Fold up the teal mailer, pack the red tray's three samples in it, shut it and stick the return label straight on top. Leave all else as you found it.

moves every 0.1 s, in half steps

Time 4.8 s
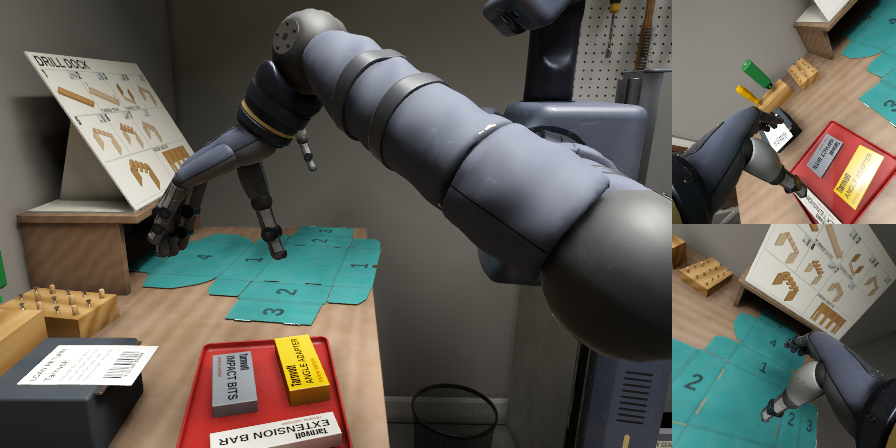C516 R476536481500600500403500523096t515488623i521606624m504606625r487607622l472604602e530506549 L472541373500600500597500477096t515512623i521394624m504394625r487393622l472396602e544526311

hold
R500496500 L500496500e500496500
R500484500e500484500 L500484500e500484500
R500470500e500470500 L500470500e500470500
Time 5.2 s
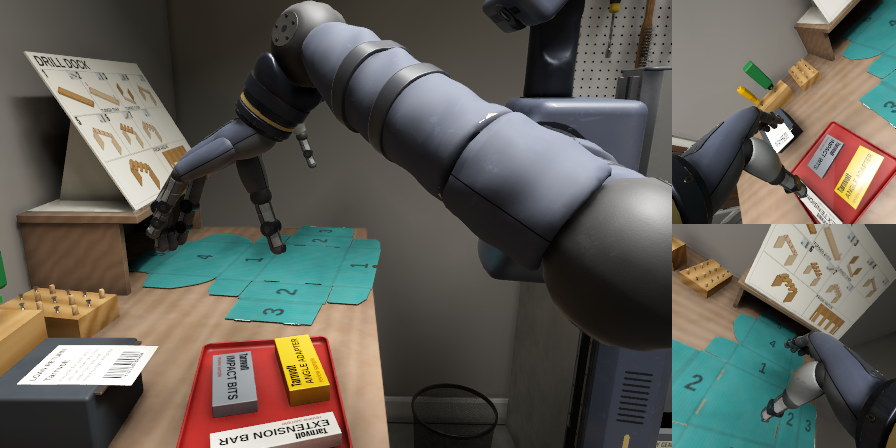C516 R476533481500600500403500523096t515488623i521606624m504606625r487607622l472604602e530504549 L472539372500600500597500477096t515512623i521394624m504394625r487393622l472396602e544524311

R502458501e500460500 L502458501e503452500
R502448501e501454498 L502448501e511430498
R502450501e501456498 L500450500e513428499
R500460500e500462500 L500460500e503456500
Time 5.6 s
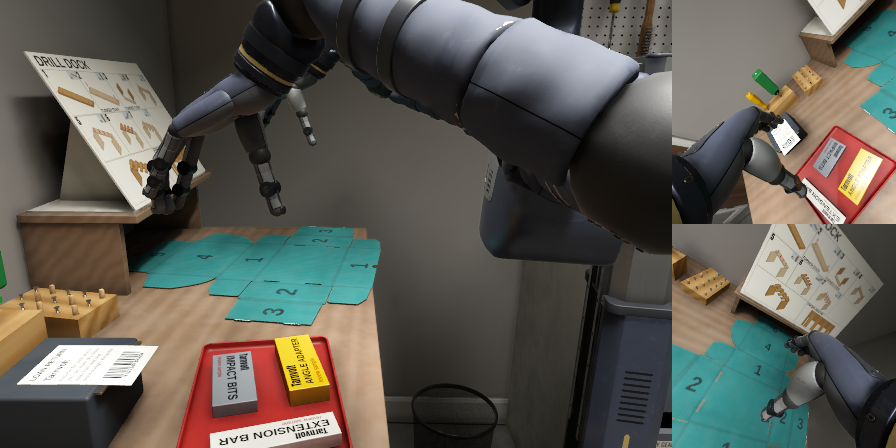C516 R476523482500600500403500523096t515488623i521606624m504606625r487607622l472604602e530495549 L472528372500600500597500477096t515512623i521394624m504394625r487393622l472396602e546510311

R500462500e500462500 L499462502e500462500
R498466499e500462500 L499464502e497466500
R500462500e500462500 L500462500e500464500
R502464501e500464500 L502464501e500466500
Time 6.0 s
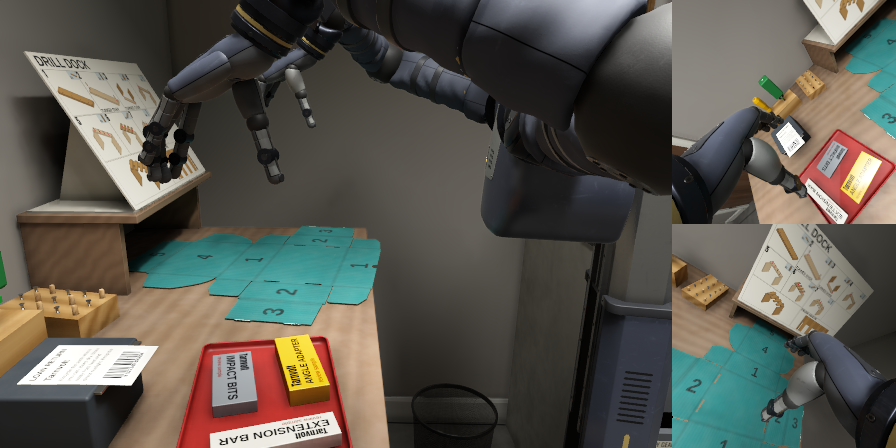C516 R476514481500600500403500523096t515488623i521606624m504606625r487607622l472604602e530486549 L472520373500600500597500477096t515512623i521394624m504394625r487393622l472396602e546502311

R502464501e500464500 L502464501e498468499
R500464500e500462500 L500464500e500464500
R500466500e500464500 L500468500e496472499
R500478500e499472502 L500478500e486502502
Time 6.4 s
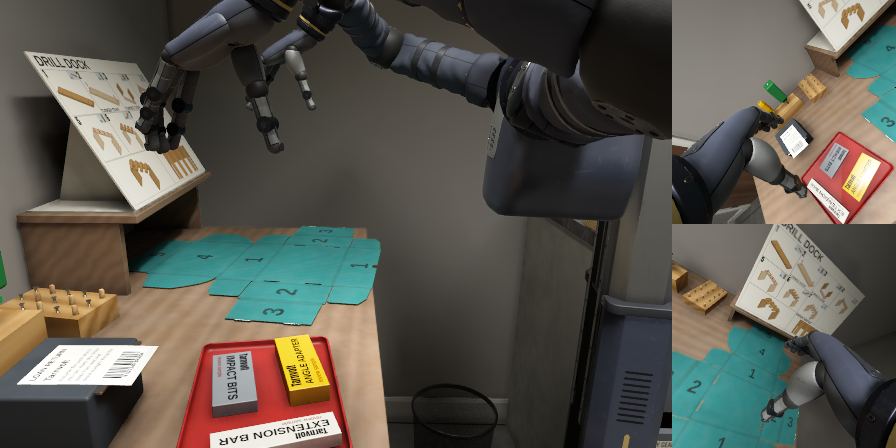C516 R476507482500600500403500523096t515488623i521606624m504606625r487607622l472604602e530478549 L472513373500600500597500477096t515512623i521394624m504394625r487393622l472396602e546495311

R500492500 Le489512502
hold
hold
hold
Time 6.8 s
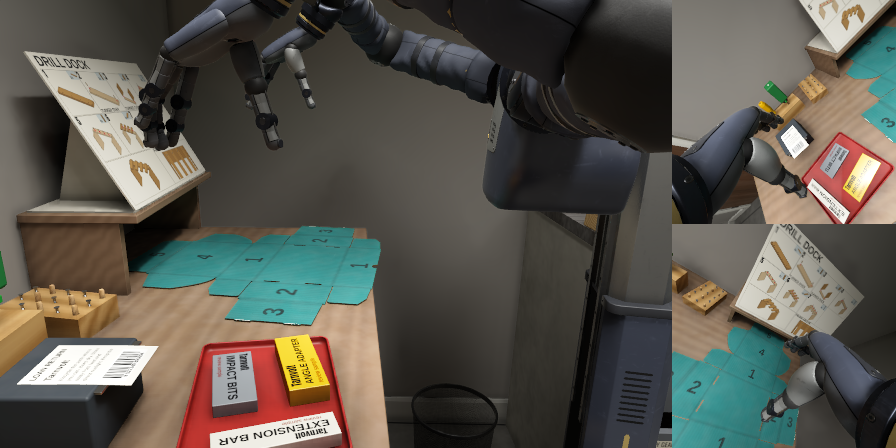C516 R476507481500600500403500523096t515488623i521606624m504606625r487607622l472604602e530477549 L472512373500600500597500477096t515512623i521394624m504394625r487393622l472396602e544497311

hold
B498500500
B488500502
B473500505
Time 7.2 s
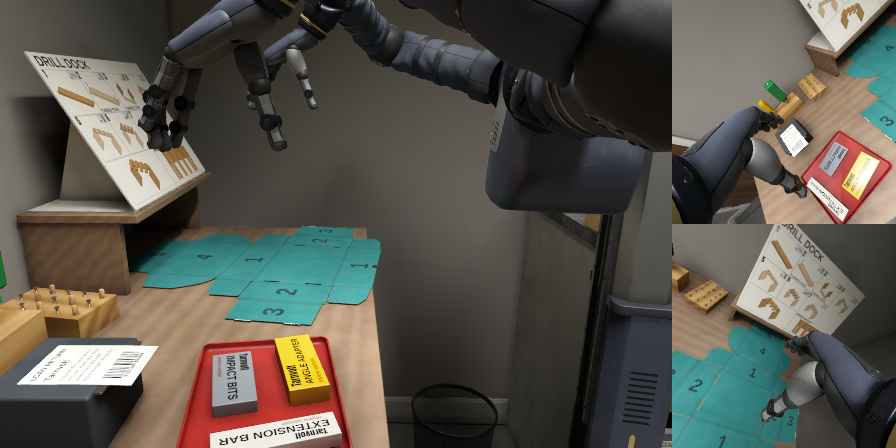C516 R478508481501600500403501523096t515488623i521606624m504606625r487607622l472604602e532476549 L474513372501600500597499478096t515512623i521394624m504394625r487393622l472396602e546496310

B459500508
B451500509
B451500509
B459500508
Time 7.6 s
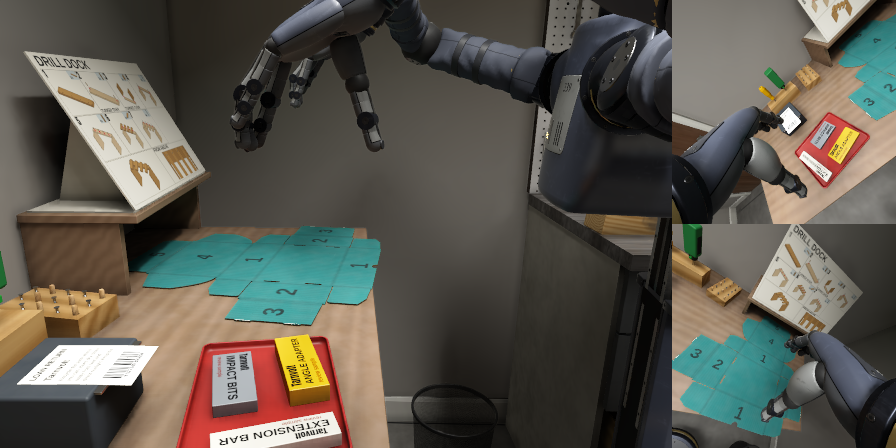C516 R498506473500600500402500520096t515488623i521606624m504606625r487607622l472604602e549476543 L497512364500600500598500480096t515512623i521394624m504394625r487393622l472396602e569496305

B474500505
B490500502
hold
hold
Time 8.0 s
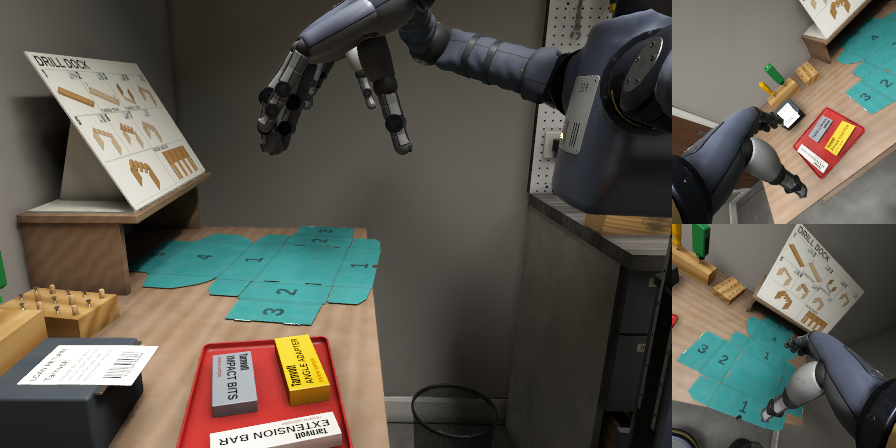C516 R502507471500600500402500519096t515488623i521606624m504606625r487607622l472604602e555476541 L502513362500600500598500481096t515512623i521394624m504394625r487393622l472396602e577497303

hold
hold
hold
hold
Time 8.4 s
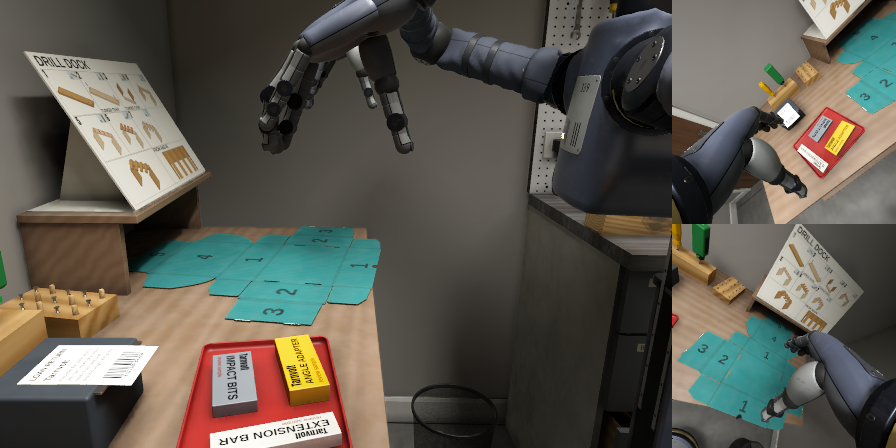C516 R503506471500600500402500519096t515488623i521606624m504606625r487607622l472604602e555476541 L503512362500600500598500481096t515512623i521394624m504394625r487393622l472396602e577496303

hold
hold
R503502500498500499500
R507506493492500497500
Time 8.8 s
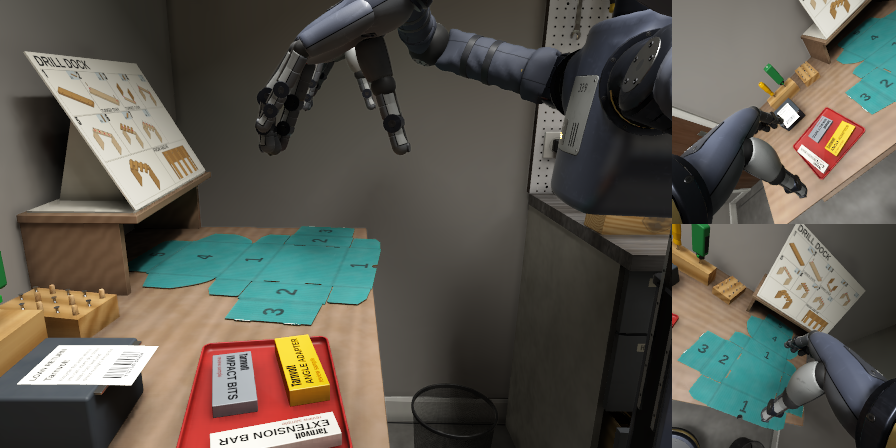C516 R503507471501600499402501520096t515488623i521606624m504606625r487607622l472604602e555477541 L503512362500600500598500481096t515512623i521394624m504394625r487393622l472396602e577496303

R509512487486500492500
R510520483479500488500e503514510
R514524478473500483500e505520516
R521526471464500479500e505526516
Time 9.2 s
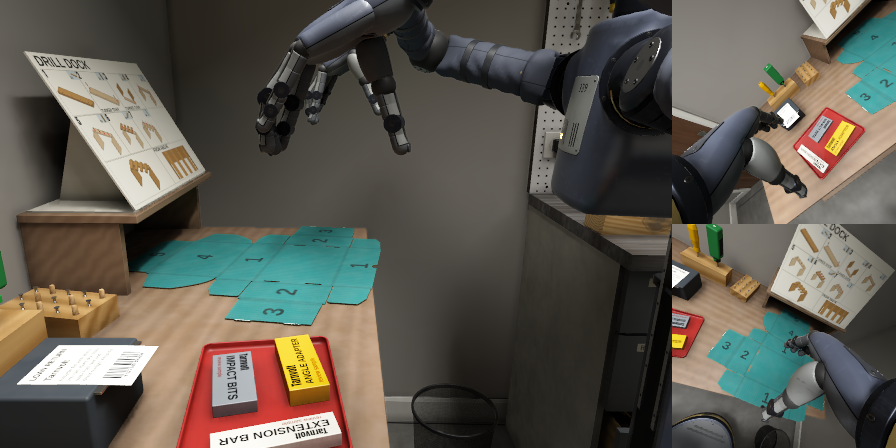C516 R506512466512597481403515518096t515488623i521606624m504606625r487607622l472604602e555480543 L503512362500600500598500481096t515512623i521394624m504394625r487393622l472396602e577496303

R529524464457502474500e509528521
R533518462451506469500e511534523
R535510459446510466500e511542523
R536502457439514461500e514548525
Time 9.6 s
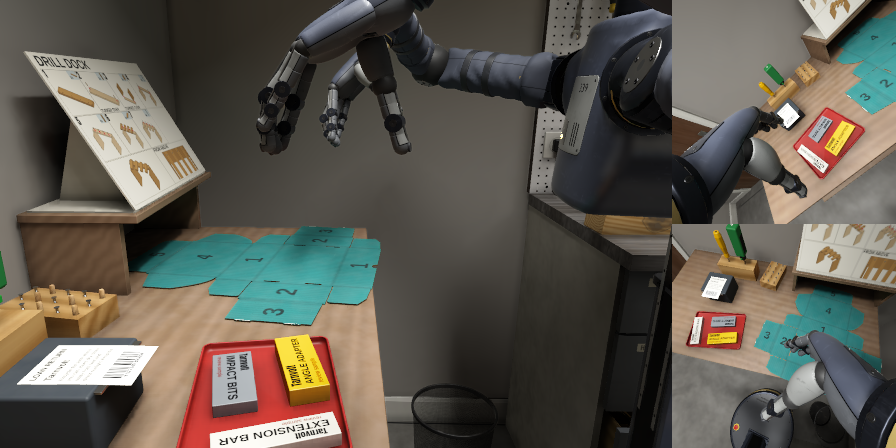C516 R515514455531577445411544512096t515488623i521606624m504606625r487607622l472604602e557488548 L503512362500600500598500481096t515512623i521394624m504394625r487393622l472396602e577496303

R533488457433518456500e521550530
R529474464429522451500e527550532
R520460472427526445500e529552531
R507446487424530438500e534554532
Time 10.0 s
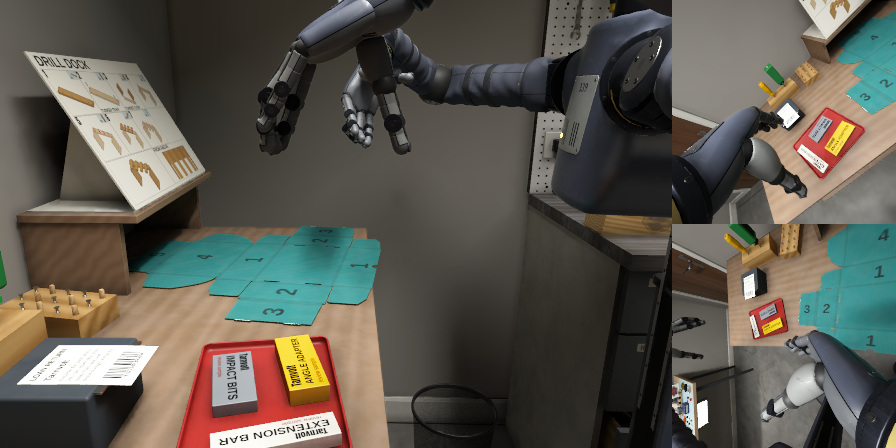C516 R520507447538530413432573496096t515488623i521606624m504606625r487607622l472604602e562499554 L503512362500600500598500481096t515512623i521394624m504394625r487393622l472396602e577496303

R489436505420536433500e539554531
R470434525419540427500e545550533
R450438548420542423500e548550530
R433450572421546418500e552550527
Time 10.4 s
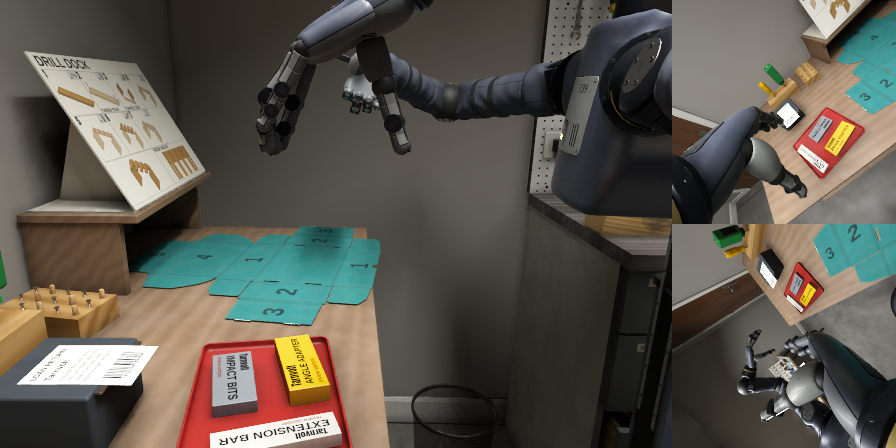C516 R510489454499453412476586454096t515488623i521606624m504606625r487607622l472604602e571510561 L503512362500600500598500481096t515512623i521394624m504394625r487393622l472396602e577496303

R419470595420548415500e556546525
R413496617420550413500e560538526
R410526635422550409500
R416556647424550411500
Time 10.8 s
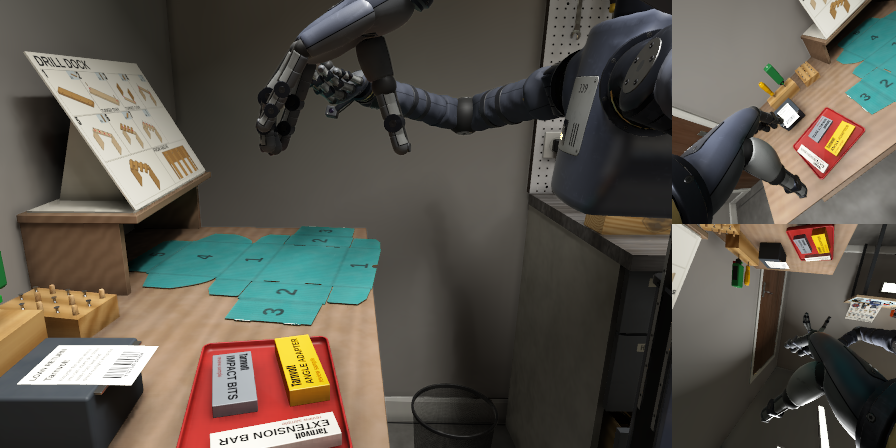C516 R491488478439435454499558418096t515488623i521606624m504606625r487607622l472604602e584518566 L503512362500600500598500481096t515512623i521394624m504394625r487393622l472396602e577496303

R433586651426552412500
R453614651428552411500
R475634644433552412500
R502646634436552414500e557500514
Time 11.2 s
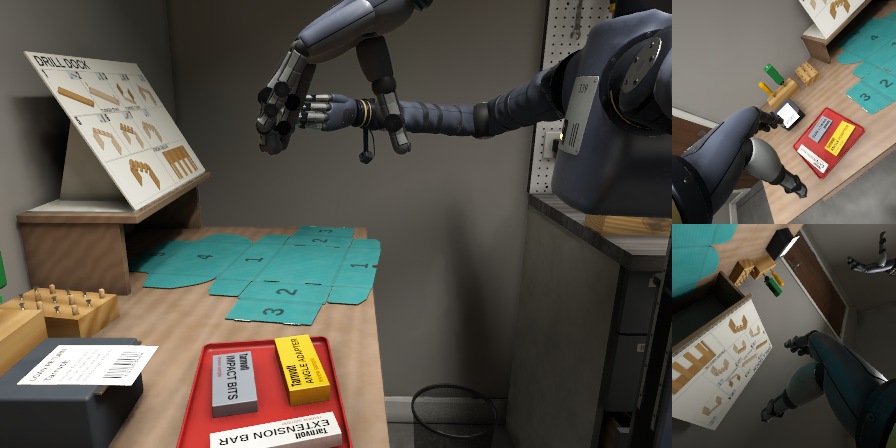C516 R478518518402492518481505402096t515488623i521606624m504606625r487607622l472604602e598521570 L503512362500600500598500481096t515512623i521394624m504394625r487393622l472396602e577496303

R528654619438552418500e556506511
R546646597442548423500e549502508
R552622572444546430500e535500506
R546590543442542441500e516500502
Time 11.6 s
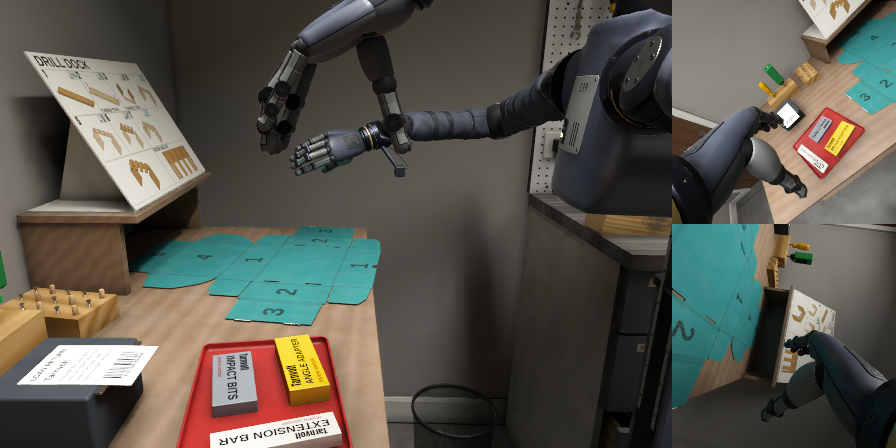C516 R489550538428557539444484419096t515488623i521606624m504606625r487607622l472604602e608522572 L503512362500600500598500481096t515512623i521394624m504394625r487393622l472396602e577496303

R533560516440536449500e501506498
R523540499443532456500e492506497
R521532491448528463500
R522524486453526466500
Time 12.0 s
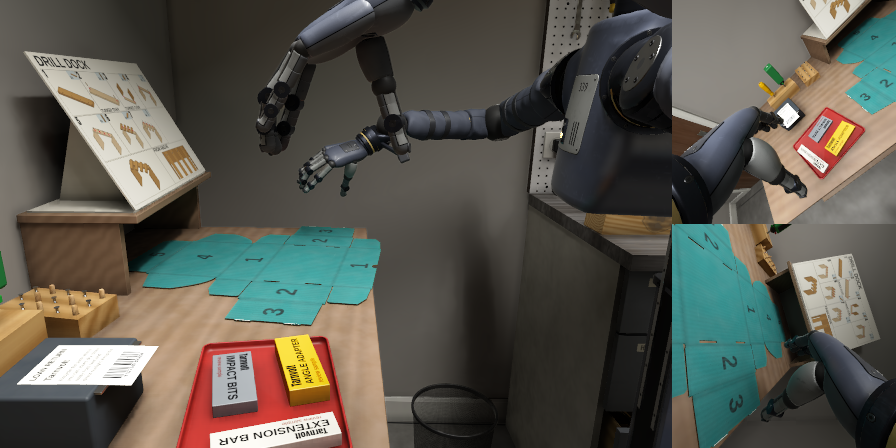C516 R496561537459589520421476444096t515488623i521606624m504606625r487607622l472604602e608523572 L503512362500600500598500481096t515512623i521394624m504394625r487393622l472396602e576497303

R522518484461522469500
R521512485466518473500
R518508486470514476500
R515506486477512481500
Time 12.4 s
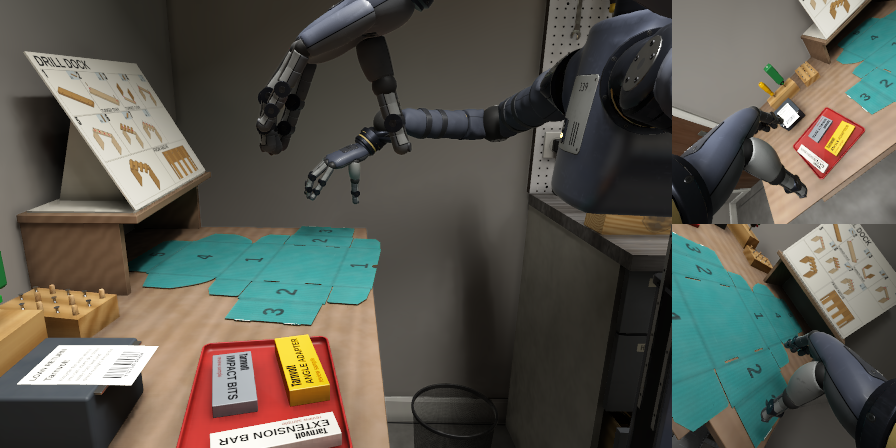C516 R501564533480598501410482460096t515488623i521606624m504606625r487607622l472604602e607523572 L503512362500600500598500481096t515512623i521394624m504394625r487393622l472396602e576497303

R511504488483508485500
R507502493490504490500
R504500495495502496500
R501500498
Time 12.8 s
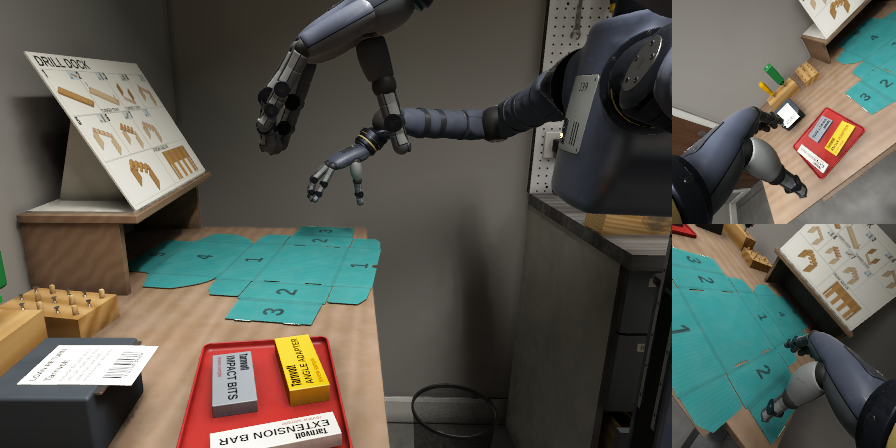C516 R503564531485599494408484465096t515488623i521606624m504606625r487607622l472604602e606524571 L503512362500600500598500481096t515512623i521394624m504394625r487393622l472396602e576497303

hold
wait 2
L498502499
L492508497503498500500
L484516495507496497500
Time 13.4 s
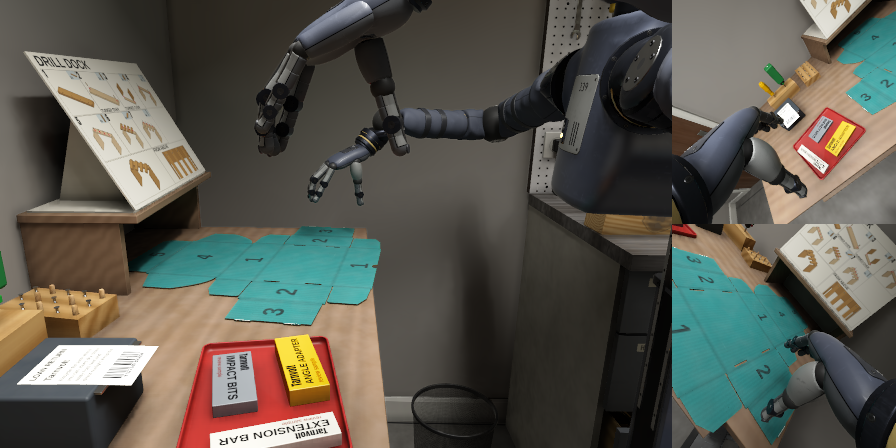C516 R503564531485599494408484465096t515488623i521606624m504606625r487607622l472604602e606524571 L502513362500600501598500481096t515512623i521394624m504394625r487393622l472396602e576498303

L475528494510494497500e488530503
L466540495511492495500e477550508
L460552501513492492500e467562515
L453562510514494491500e459568522
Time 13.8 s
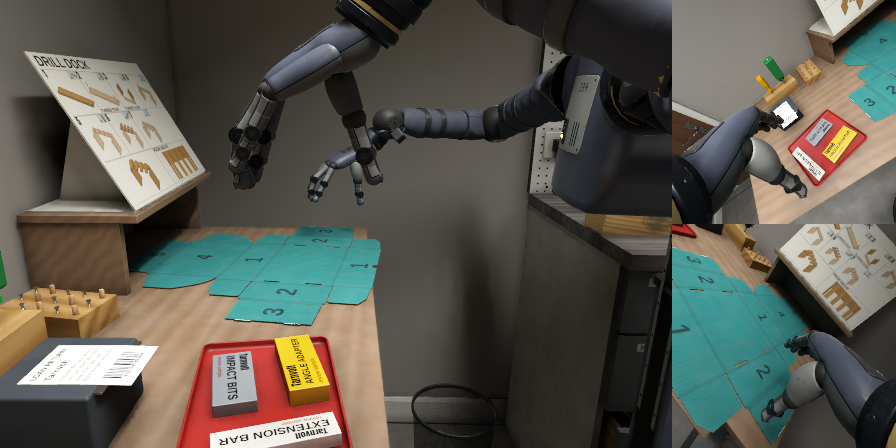C516 R503564531485599494408484465096t515488623i521606624m504606625r487607622l472604602e606523571 L495521362504599509599497486096t515512623i521394624m504394625r487393622l472396602e571508305

L447574526513494489500
L444582543508496489500
L443586562505500489500
L445586583503504490500e429564564
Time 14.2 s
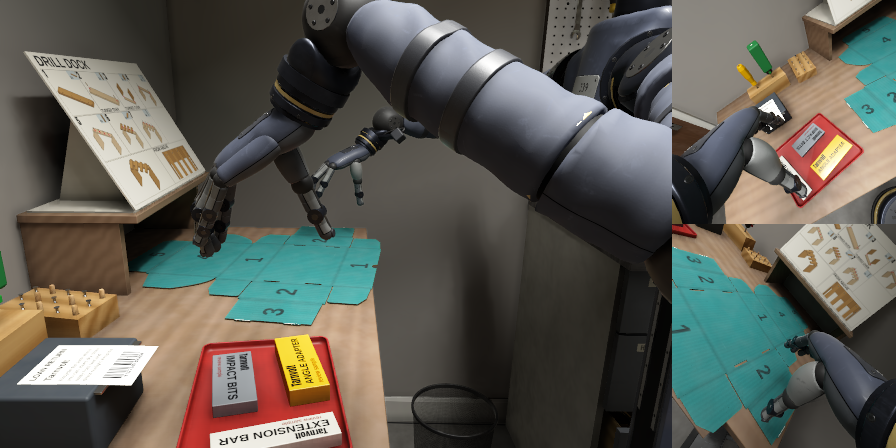C516 R503564531485599495408484465096t515488623i521606624m504606625r487607622l472604602e606524571 L483539371513598517599489488096t515512623i521394624m504394625r487393622l472396602e558524315

L448582603498508489500e422548574
L455574618493512493500e420538583
L463564626488514496500e423526590
L472554631484516498500e428516593
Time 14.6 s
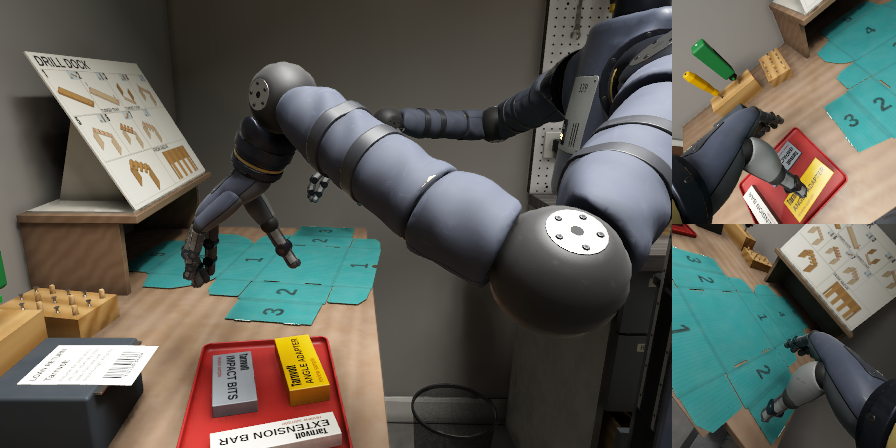C516 R503564531485599495408484465096t515488623i521606624m504606625r487607622l472604602e606524571 L473556396521597511596481481096t515512623i521394624m504394625r487393622l472396602e540533333

L479540628480518503500e434506595
L485530620480518508500e442498594
L488518609480516510500e452490586
L493512596480516510500e461486578
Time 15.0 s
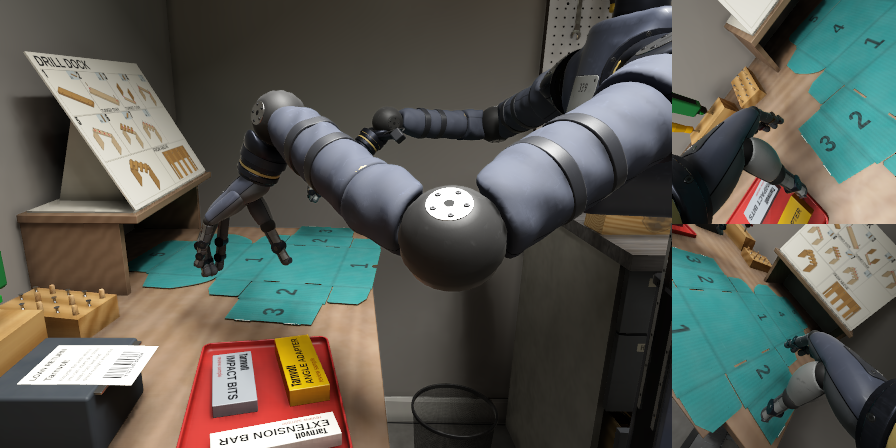C516 R503564531485599494408484465096t515488623i521606624m504606625r487607622l472604602e606524571 L469563422518598493594480471096t515512623i521394624m504394625r487393622l472396602e527533354

L495506578482514512500e469484567
L498500560485510511500e477484552
L498498543489508509500e485486538
L498498526494504505500
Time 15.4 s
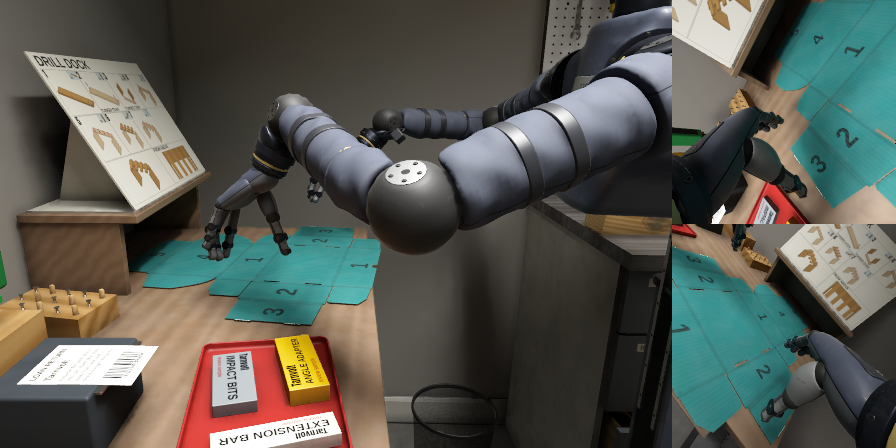C516 R503564531485599494408484465096t515488623i521606624m504606625r487607622l472604602e606524571 L468564436510597479592483465096t515512623i521394624m504394625r487393622l472396602e521529366

L500500510498502503500
L502500501
hold
hold
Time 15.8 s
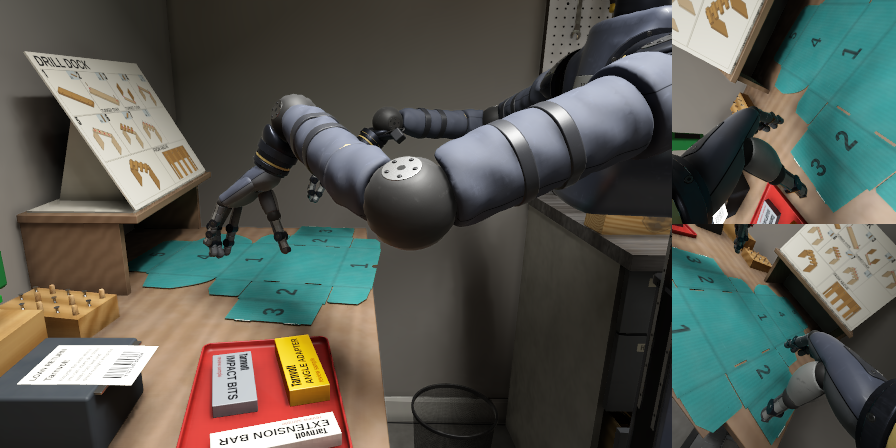C516 R503564531485599494408484465096t515488623i521606624m504606625r487607622l472604602e606524571 L468564437508597478592484464096t515512623i521394624m504394625r487393622l472396602e521529368

R500504500 L500506500
R500532500 L500534497
R501560498500502500500 L500560497
R501562498 L500560497
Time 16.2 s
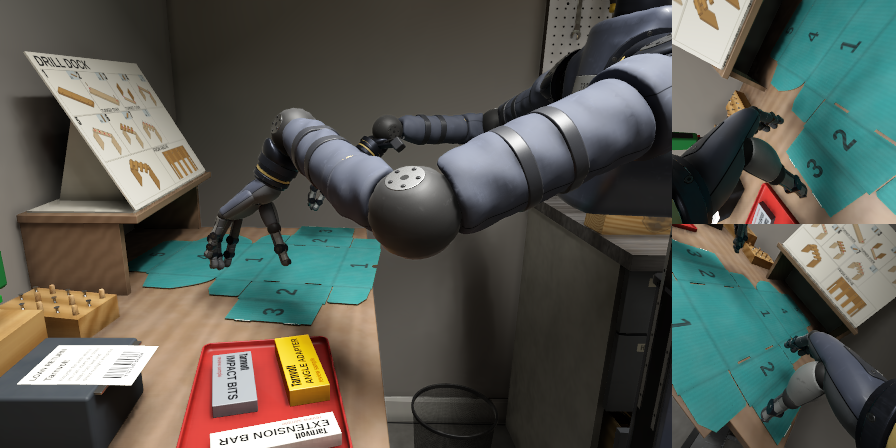C516 R503571531485599494408484465096t515488623i521606624m504606625r487607622l472604602e606526571 L468571437508597478592484464096t515512623i521394624m504394625r487393622l472396602e523532367

R500546500 L500546500
R500526500 L500526500
R501510498 L502512501
R500502500
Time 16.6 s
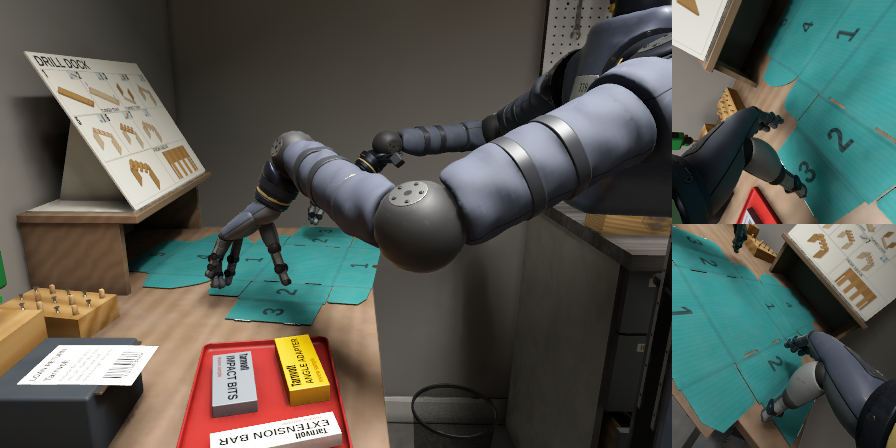C516 R503578531485599494408484465096t515488623i521606624m504606625r487607622l472604602e607528570 L468578437508597478592484464096t515512623i521394624m504394625r487393622l472396602e524535368

hold
hold
hold
R500514500 L502514501
R498530499 L503528500
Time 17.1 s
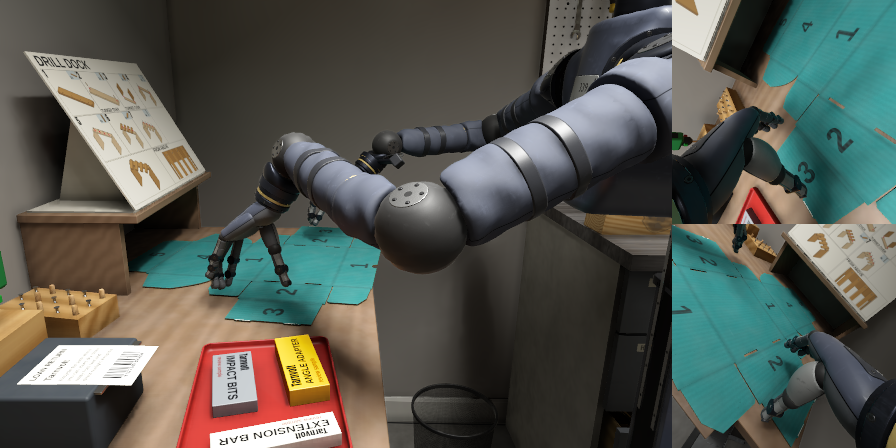C516 R503578531485599495408484465096t515488623i521606624m504606625r487607622l472604602e606529570 L468578437508597478592484464096t515512623i521394624m504394625r487393622l472396602e524536368

R497536498 L503536502
R497532498500498500500 L503532502
R497522498 L503522502
R496512495 L508514503
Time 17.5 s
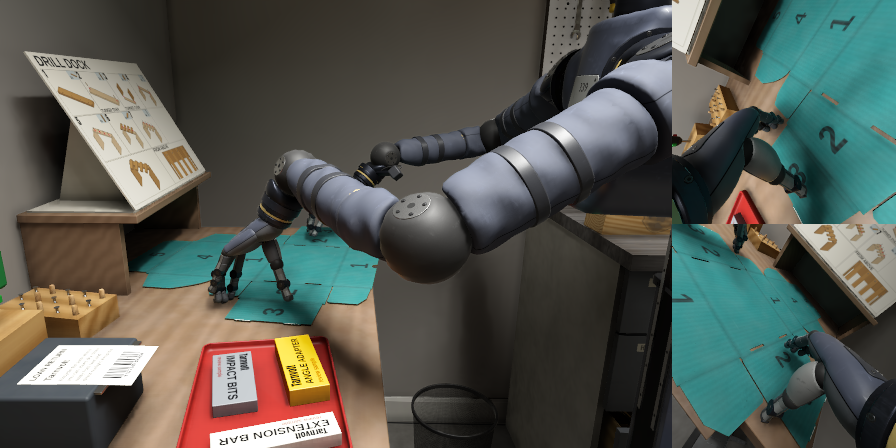C516 R502585531485599495408484465096t515487623i521606624m504606625r487607622l472604602e605532568 L468585438507597478592485464096t515512623i521394624m504394625r487393622l472396602e526538368

R493512493 L515512506501498498500
R493512493 L521512508e501502496
R503510492498498499500t503504502 L530510502498498496500m503503501
R516508492498496499500t503506503 L541510495498496496500
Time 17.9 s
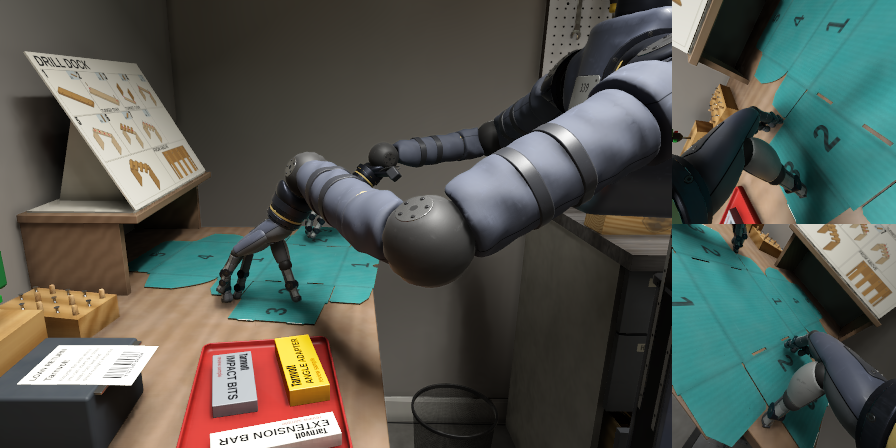C516 R501586529487599495408486464096t512484621i521606624m504606625r487607622l472604602e604533568 L472585439506598479593487466096t515512623i521393624m502389624r487393622l472396602e526539367

R523508492499494502500t505507503 L544510490499496494500m503506502
R527508490498494503500t507505502 L548508488499496494500m502507502
R529508491499496502500t508503502 L548510488499494494500i501502501m502509503
R527510493497496500500t509502501 L548510488499494494500m502509502
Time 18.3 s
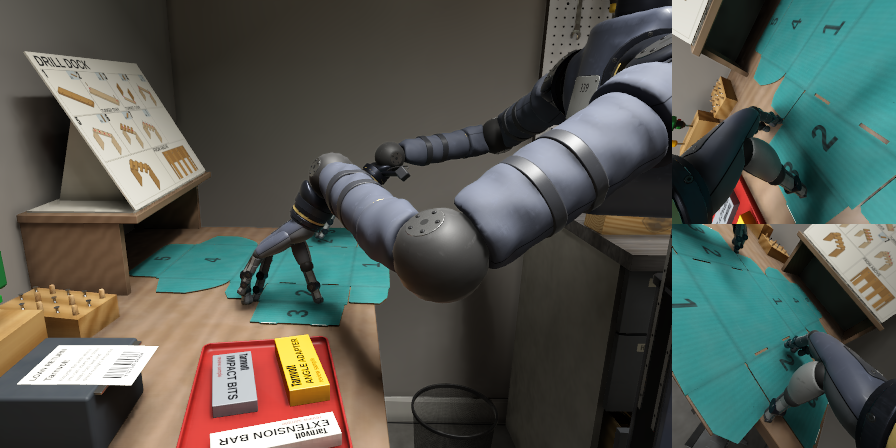C516 R506585528486599495410486460096t511489623i521606624m504606625r487607622l472604602e608531569 L481585437506598480594488470096t515512623i520393624m504389624r487393622l472396602e529541363

R527510493497494500500t509502501 L548510488497496493500m501510502
R527510493497494500500t509501501 L549510491497496493500i502503501m501510502
R527510493497496500500t508501501 L549510491497494493500m500510502
R526502492499496502500t505502501 L550510489i503503501
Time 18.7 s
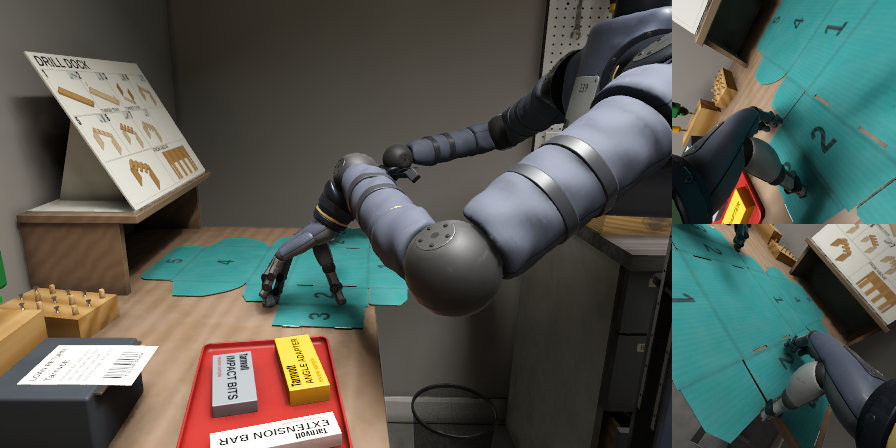C516 R512587527487599494411486456096t518487623i521606624m504606625r487607622l472604602e612528571 L491585435507598480596488474096t515512623i520393624m505393625r487393622l472396602e531544359

R523498492499496502500 L547510490499496492500
R520498492499496502500t503504501 L541510490i503504502
R514496495t502504501 L527508493497498493500i503504502
R506490499t501505502 L514502495
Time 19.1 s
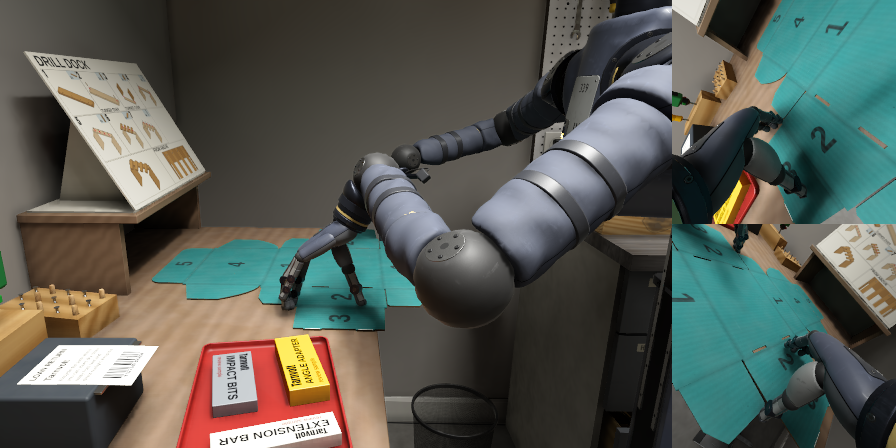C516 R517587526486599493413485453096t518487623i521606624m504606625r487607622l472604602e615526572 L498585433508598480597487477096t515512623i521393624m504395625r487393622l472396602e533545357

R503480502 L505490494e494488495
R504468505t500504501 L499476492i503504501m500502501
R505458506t500503501 L495460494m499496499
R508454506t498498500 L495454494i499497499m499494499
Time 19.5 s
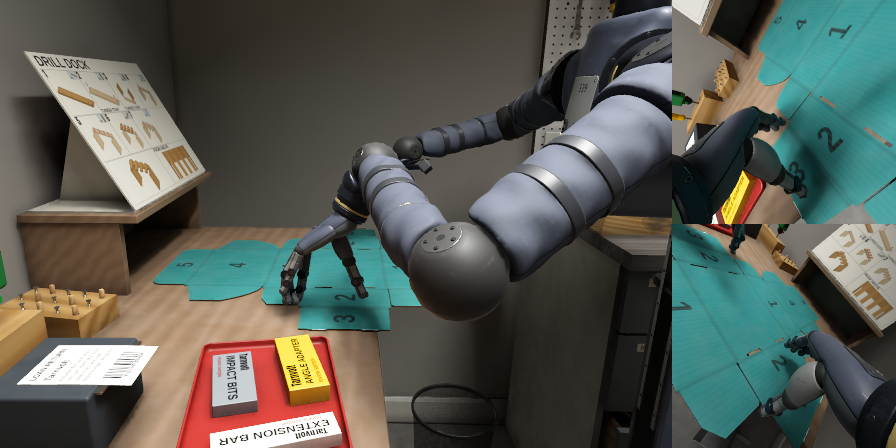C516 R518580526486599493413484453096t518491624i521606624m504606625r487607622l472604602e617522573 L498580431511597480596485477096t515512623i523401626m505399627r487393622l472396602e531542357

R506464505t497497499 L496462495i498494498
R503478502 L497476498i498494498m500497499
R499488502 L497488498
R499494502 L498496499
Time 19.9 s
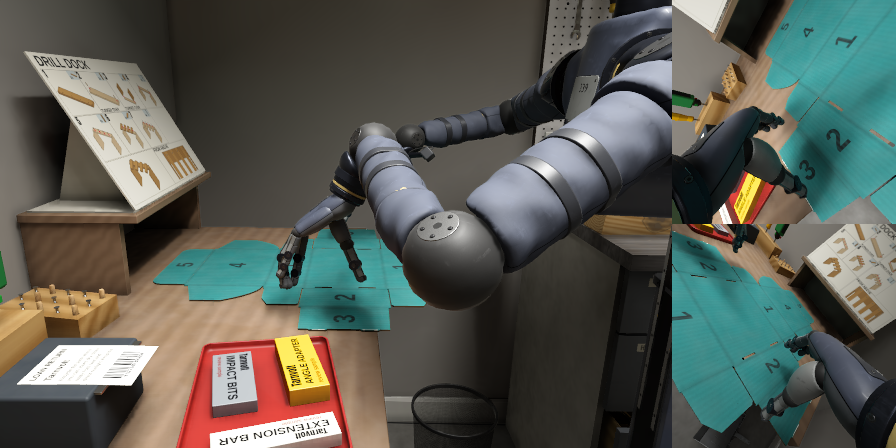C516 R519574527486599493413484453096t515488623i521606624m504606625r487607622l472604602e618519574 L497574431511597480596484477096t515512623i521396625m504394625r487393622l472396602e530540357

R500498500 Li500498499
hold
hold
L500500500m500501500
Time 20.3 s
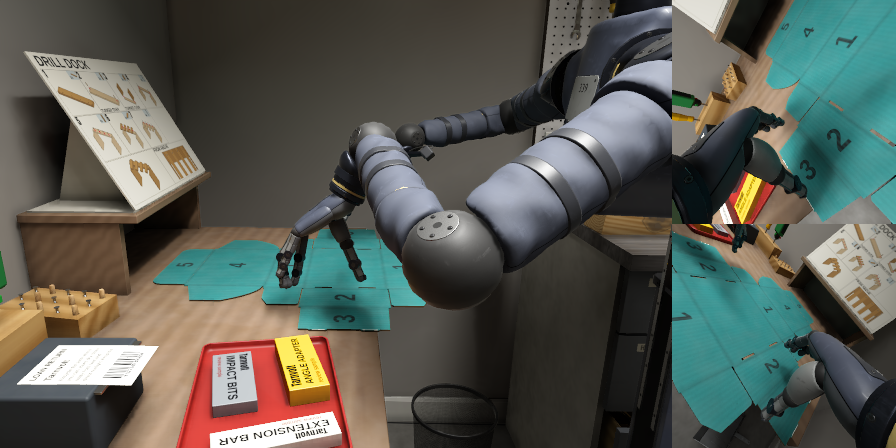C516 R519574527486599493413484454096t515488623i521606624m504606625r487607622l472604602e618519574 L497574431511597479596484477096t515512623i521398625m504394625r487393622l472396602e530540357

Li498496499m500515500r500508501l500501501
Li496496498m500547485r500538496l502520507
Li495497498m501555465r502563471l505552498
Lm502540454r502552451l507562471
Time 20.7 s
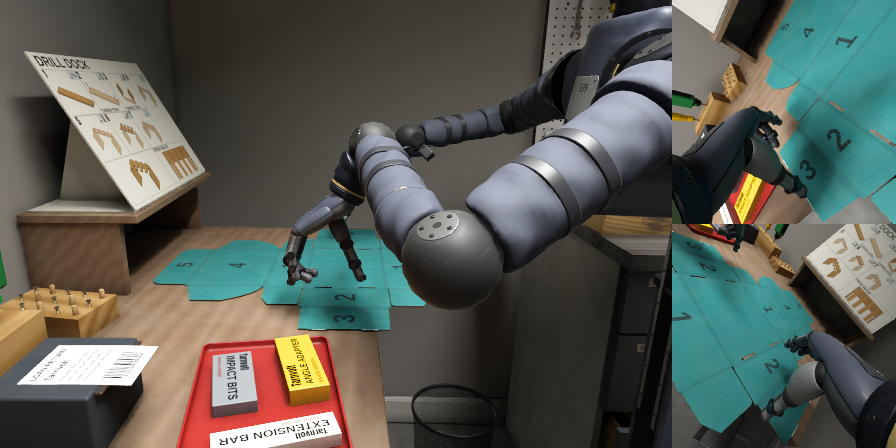C516 R519574527486599493413484454096t515488623i521606624m504606625r487607622l472604602e618519574 L497574431511597479596484477076t515512623i516395624m505448600r488448605l475436606e530540357

Li498499500m502516466r502525452l505540452
Lr501504474l502512464
Lm501501495l500499483
Lm500501498
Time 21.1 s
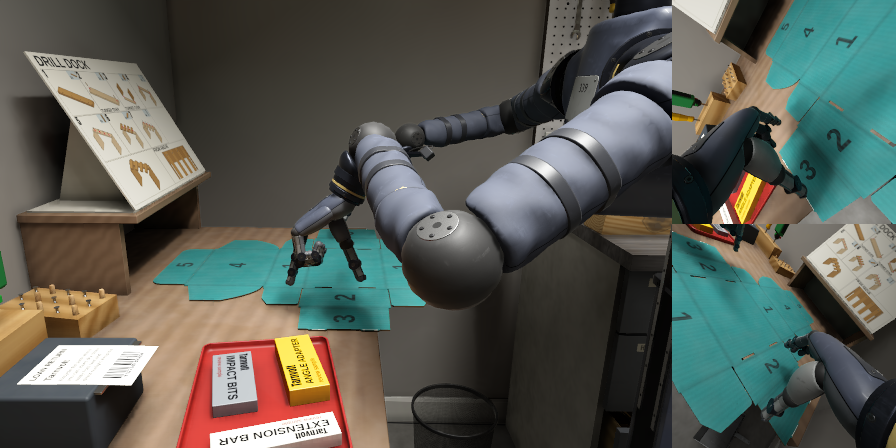C516 R519574527486599493413484454096t515488623i521606624m504606625r487607622l472604602e618519574 L497574431511597479596484477072t515512623i515394624m506456575r490460568l479461563e530540357

Rm500499500 Lr500500498
Ri498500500m500485500r500492501l500499501 Ll500500499
Ri496500500m500453485r500462496l502480507 Lr500500499
Ri495500500m501445465r502437471l505448498
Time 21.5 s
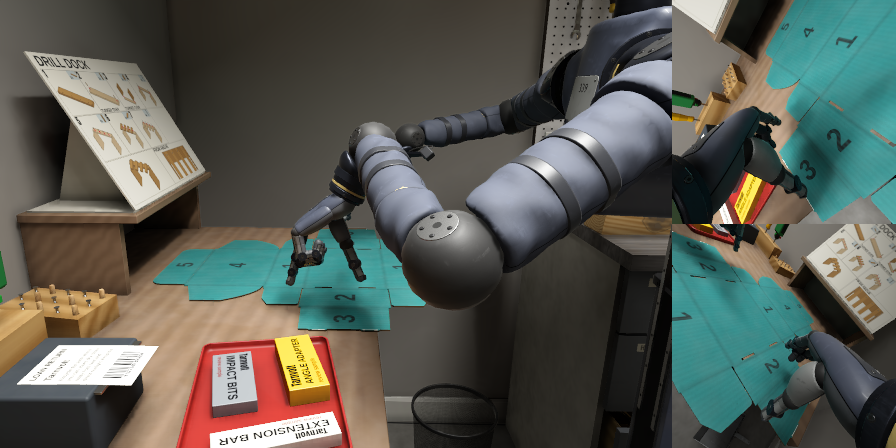C516 R519574527486599493413484454085t515488623i518605624m504571618r487579621l473591608e618519574 L497574431511597479596484477072t515512623i515394624m506457574r490460566l478461560e530540357

Rm502460454r502448450l507438471
Ri498500500m502483465r502475452l505460452
Rr501496474l502488464
Rl500501483
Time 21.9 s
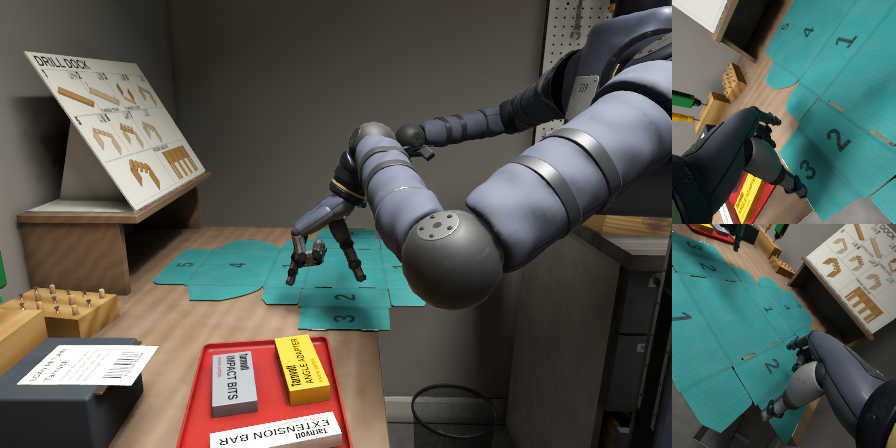C516 R519574527486599493413484454071t515488623i515605624m506543575r490540568l479538564e618519574 L497574431511597479596484477072t515512623i515394624m506457574r490460566l478461560e530540357

hold
R495496484503492500500i500499500r500500499 L507502500503504502500t500497501i500503501
R486490455509478501500l500500499 L518504503508510506500t500489503i500511503m500500498r500500498l501500498
R479486433513470502500t500501500i500499500 L523506502510514510500t500496501i500504501m500499500r500499500l501500500
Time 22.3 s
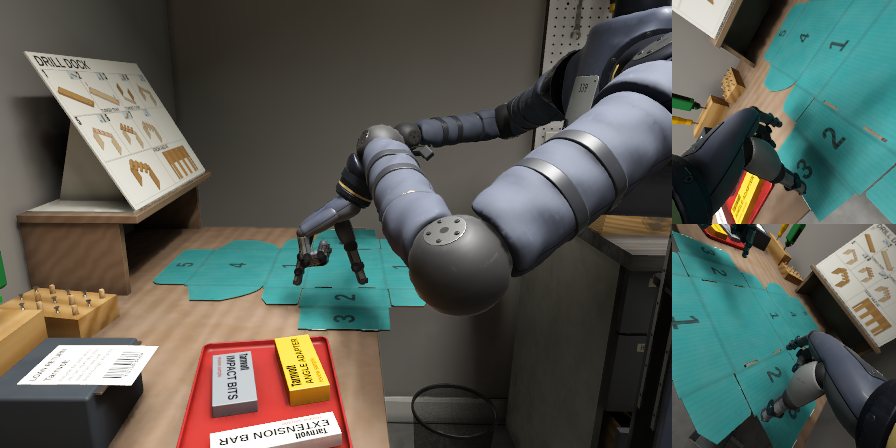C516 R517573521486599496419486444071t515488623i515604624m506543575r490540567l478539560e614522573 L499574431507598483595488472062t515506625i515401626m506457573r490460565l479461559e531541355

R478486428514468501500 L524508500512516511500t500493502i500509502m500500499l500500499
R478486428514466501500t500502501i500499501 L526508502513516509500t500489502i500515502m500500497r500500498l500500498
R480486429513466502500 L526508504511516508500t500499500i500502500m500500501r500501500l500500501
R479486430513468502500t500502501i500498501 L526508504510516510500t500492501i500507501m500501500r500500499l501500500
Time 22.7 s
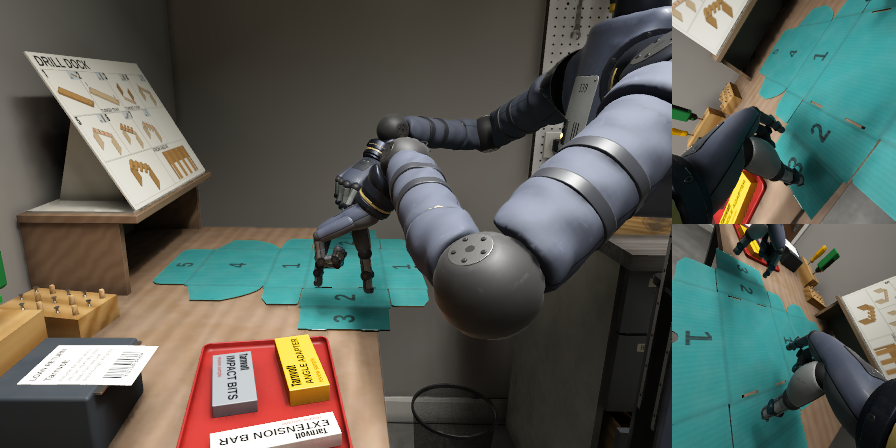C516 R512570505486599503436493424068t515490624i515603624m506543575r490540567l478539560e600530568 L505576432498600491591499459052t515500626i515409627m506456573r490460565l479461559e536543348

R479486430513468502500 L525508503510514510500t500504498i500493498m500500502r500500502l500500501
R480496436512470501500t500502501i500498501 L523508502513514509500t500502498i500498498m500500501
R484514447510476500500 L523508502513516509500t500503498r500500501
R490536463507484500500t500503501i500497501 L526508502511516508500t500498499i500502499
